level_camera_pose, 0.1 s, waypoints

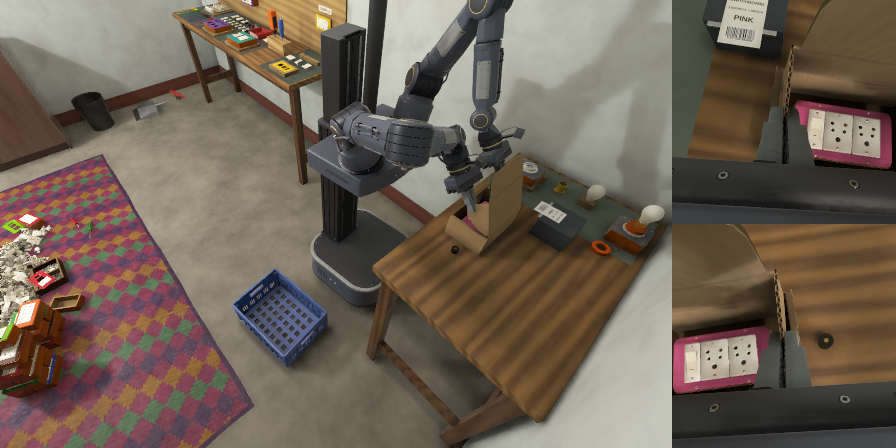R 423 705 670, 40 76 -51, -80 3 -60, 2. L 564 705 793, 45 76 -48, -72 -2 -70, 2. Base. Camera 856, 0 76 65, 100 0 0
R606676418540576449420503440002 L641676448545576452428498430002 B500500500

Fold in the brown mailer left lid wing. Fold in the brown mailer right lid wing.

R604679419546567443421503439000 L641679450550568446428498431000
